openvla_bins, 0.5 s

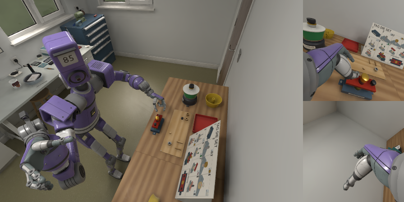R -251 153 406, 96 -6 -26, -16 67 -73, 96, tips 15 -12 123, 21 106 124, 4 106 125, -13 107 122. L 66 66 1153, 11 99 -8, -99 11 -1, 24, tips 15 -20 124, 15 -74 126, 6 -43 74, -10 -40 66. Base. Camera 1009, -7 -69 -72

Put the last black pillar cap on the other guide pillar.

128 128 128 128 128 128 255 128 128 128 128 128 128 128 128 128 128 128 128 206 139 167 125 102 102 63 128 128 128 128 128 128 128 128 128 128 128 128 128 128 128
